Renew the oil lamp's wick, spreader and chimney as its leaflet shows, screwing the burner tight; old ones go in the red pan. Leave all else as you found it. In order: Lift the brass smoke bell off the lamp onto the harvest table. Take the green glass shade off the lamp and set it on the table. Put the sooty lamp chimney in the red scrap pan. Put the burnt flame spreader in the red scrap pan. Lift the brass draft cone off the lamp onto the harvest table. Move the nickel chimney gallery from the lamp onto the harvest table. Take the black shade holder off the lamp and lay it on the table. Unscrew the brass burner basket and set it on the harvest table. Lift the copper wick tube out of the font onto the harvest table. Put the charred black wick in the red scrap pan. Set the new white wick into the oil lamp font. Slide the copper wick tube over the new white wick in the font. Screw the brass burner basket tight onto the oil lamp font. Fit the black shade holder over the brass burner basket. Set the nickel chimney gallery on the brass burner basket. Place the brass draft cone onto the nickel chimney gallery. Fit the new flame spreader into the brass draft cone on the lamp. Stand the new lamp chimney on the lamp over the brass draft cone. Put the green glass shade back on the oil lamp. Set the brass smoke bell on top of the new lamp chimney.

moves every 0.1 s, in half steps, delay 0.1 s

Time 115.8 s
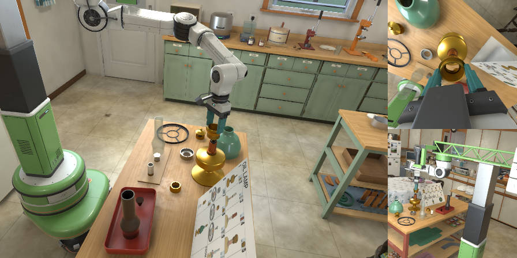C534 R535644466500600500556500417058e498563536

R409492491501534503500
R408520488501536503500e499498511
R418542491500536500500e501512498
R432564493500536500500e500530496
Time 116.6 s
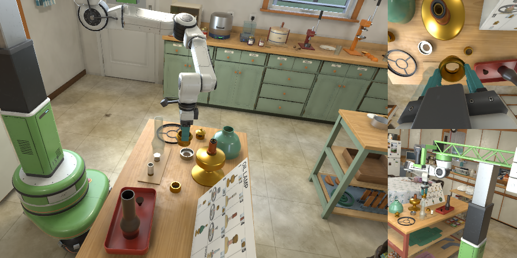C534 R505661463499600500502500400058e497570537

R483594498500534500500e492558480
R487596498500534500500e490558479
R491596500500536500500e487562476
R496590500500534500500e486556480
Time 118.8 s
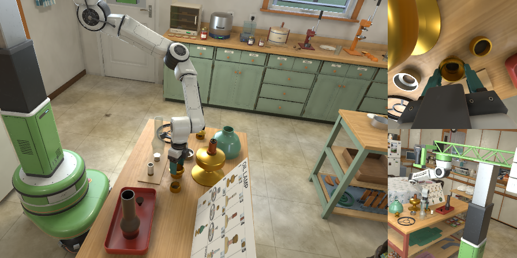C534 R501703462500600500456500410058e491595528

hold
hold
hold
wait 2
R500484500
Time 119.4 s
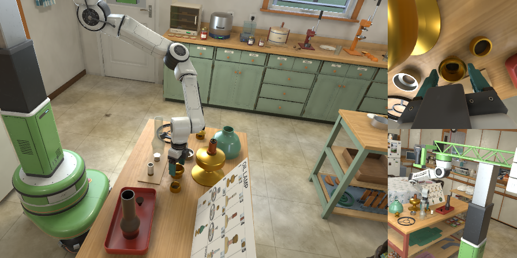C534 R501703462500600500456500410074e491595528

R500466500500500500478
R502440501e517456511
R504420500e521440512
R511406501
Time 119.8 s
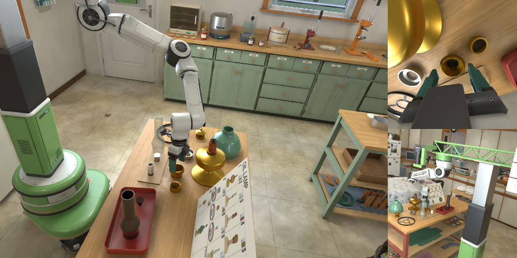C534 R501696462500600500456500410074e493590530

R521404503
R536406504
R547412505e510446516
R559422507e507452512
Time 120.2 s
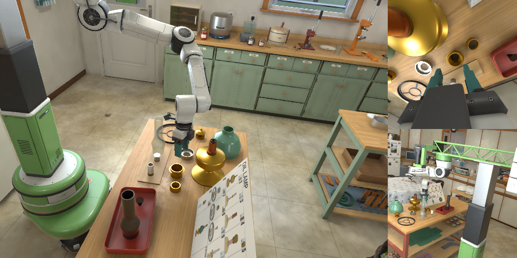C534 R506676463500600500456500410052e496578535

R572432507e504462511
R582442509
R587450509
R582464509
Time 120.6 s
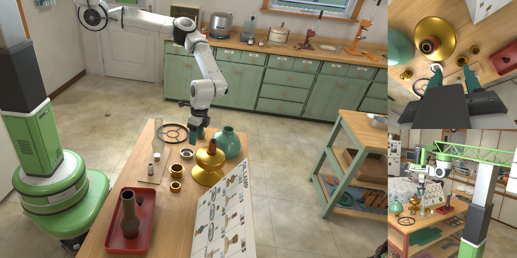C534 R521660465500600500456500410052e497569537

R573478509
R553496506e499504484
R530512503e499506484
R513512502
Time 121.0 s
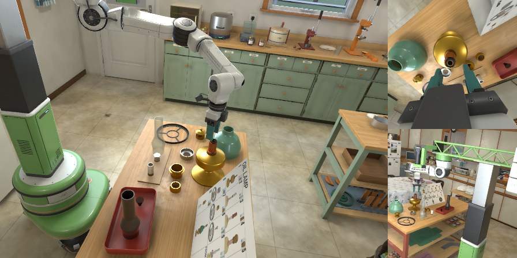C534 R536655466499600500455500410052e497570534

hold
hold
hold
R498504499
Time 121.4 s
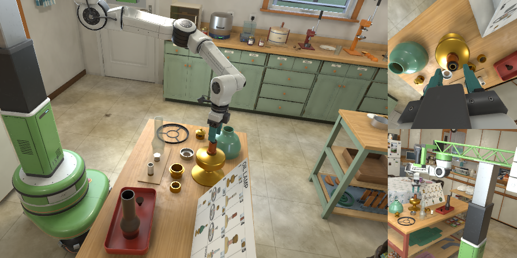C534 R538657467500600500455500410052e497570533

R498512499
R498524499498502499500
R499534502
R499538502
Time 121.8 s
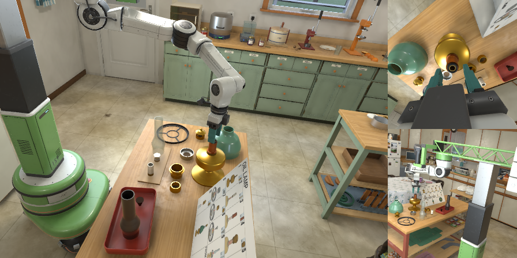C534 R538660466500600500455500411052e497572532

R500536500
R500526500
R500516500
R500508500
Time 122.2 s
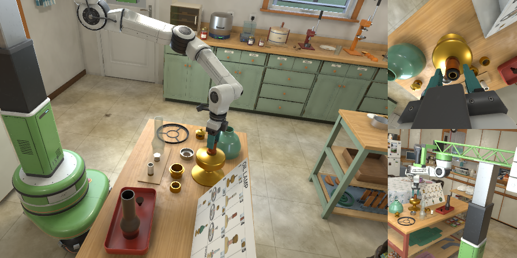C534 R538667467500600500455500411052e496577531

hold
hold
R500498500500500500478
hold
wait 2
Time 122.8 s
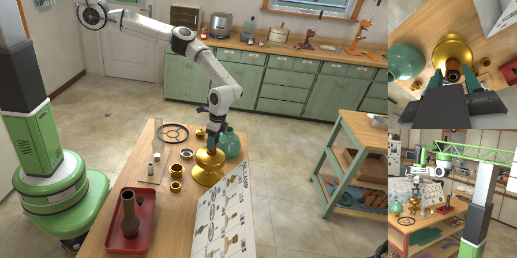C534 R538668467500600500455500411051e496578531

hold
hold
R500500500501500498493
hold
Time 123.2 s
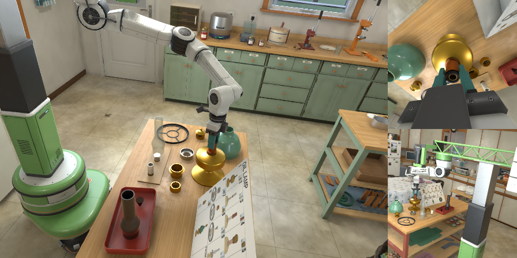C534 R538668467500600500455500411034e496578531

R498500499500500500500
hold
hold
R500484500
R500466500
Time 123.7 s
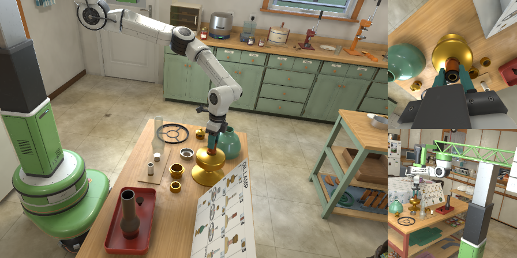C534 R538668467500600500455500411033e496578531

R500444500e507460512
R497432501e508452515
R499424502e505452516
R498428508e504458520
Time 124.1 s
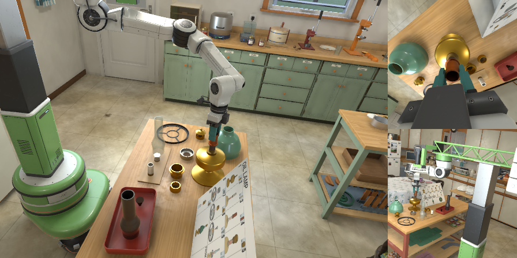C534 R538656467501600500455500411033e497571533

R495452529e498466535
R489484550e495484555
R484518568e491502567
R481550580e488520570
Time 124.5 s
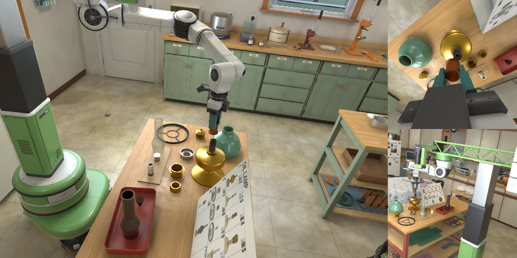C534 R536649474501600500455500411033e497563541

R483562581e486522564
R482572578e482532558
R481572575e482534554
R484572574
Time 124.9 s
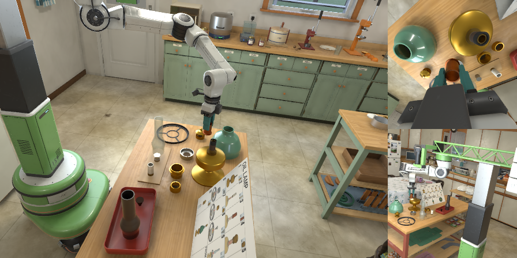C534 R532662491500600500455500411033e494569555

R483578572
R485576566
R484582564e475546532
R487586558e478544523
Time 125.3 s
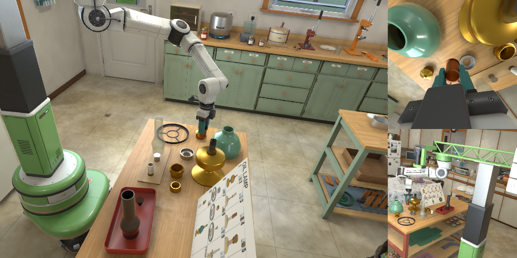C534 R529679506500600500455500411033e490578565

R489584546e481544511
R491578536
R496560522
R497540510
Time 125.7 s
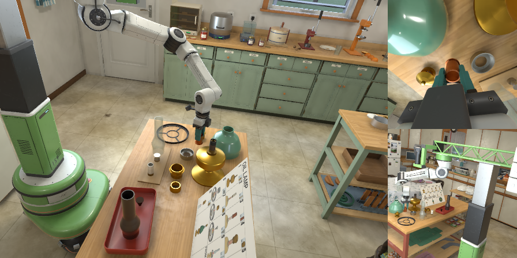C534 R526697516500600500455500411033e485588568

R499518502
hold
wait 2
R500500500
R500502500
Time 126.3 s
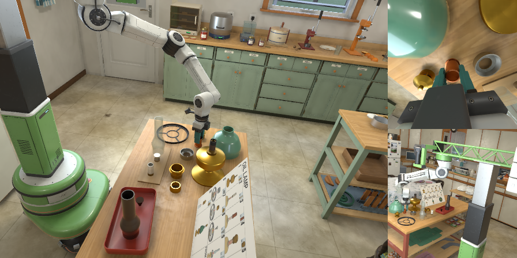C534 R526701517500600500455500411033e484592568

R500504500
R498508499
R498514499
R500516500
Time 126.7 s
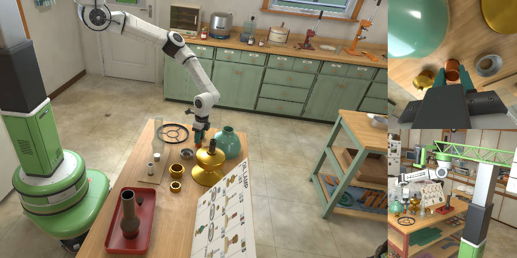C534 R526702517500600500455500411033e484593567

R500512500501498498500
R500506500501498498519
hold
hold
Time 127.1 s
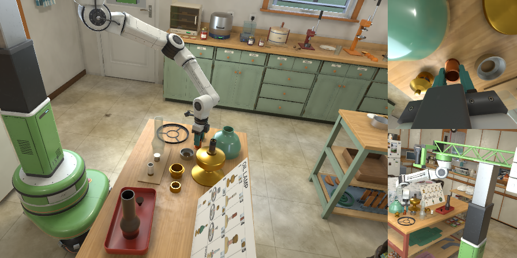C534 R526705516501600500455501410033e484595566

hold
hold
hold
hold
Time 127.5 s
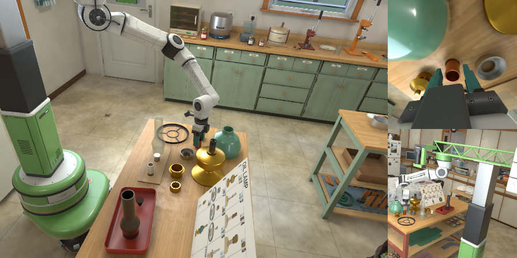C534 R526705517501600500456501410052e484595566

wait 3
R500484500
R500466500500500500492
R501440498e507454521
R501418494e512438521
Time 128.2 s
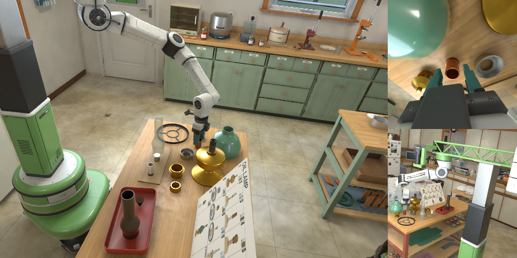C534 R526701517501600500456501410052e484593568

R503404486e514434518
R504404473e514438507
R510410458e520444487
R512416444
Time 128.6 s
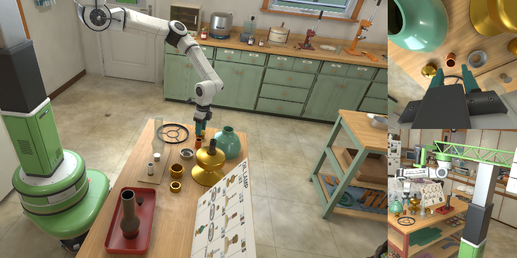C534 R527682513502600500456501410044e487579571

R516426432
R516436421
R518446413e526480435
R520454410e525480426
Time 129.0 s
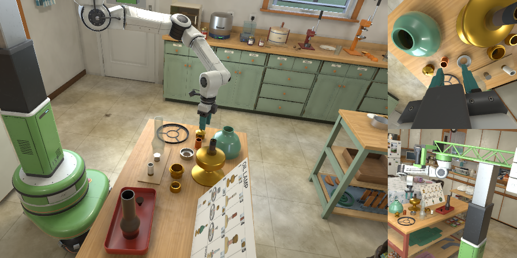C534 R530666499501600500456501410044e492571563

R521460408e523486422
R521466408e517494419
R521472412e512498421
R516482421e508502426
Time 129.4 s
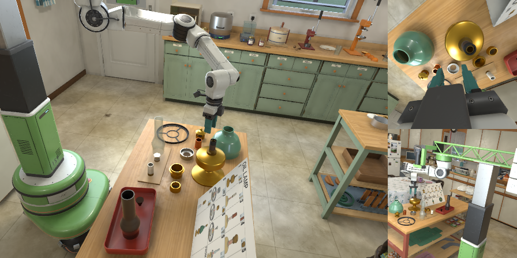C534 R535657479501600500456501410044e496568546

R511500445e503510444
R506512470e500512469
R504512488e499510488
Re501504494
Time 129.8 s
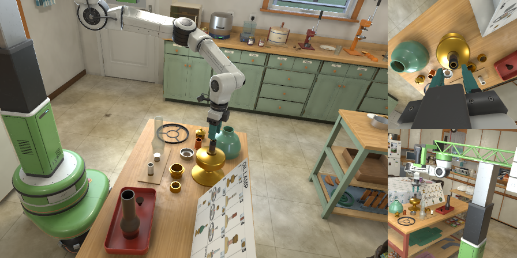C534 R538656467501600500456501410044e497570534

hold
hold
R497510501499500502500
R497520501
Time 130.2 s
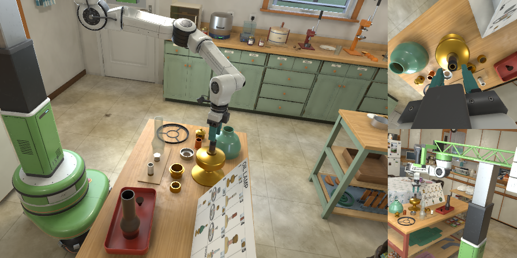C534 R538657467501600500456501410044e497570533

R500534500
R500542500500502500500
R498536499
R498526499
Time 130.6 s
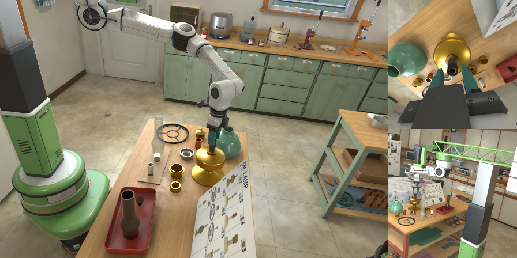C534 R538664467500600500455500411044e497575532

R500512500
hold
hold
R500498500500500500478
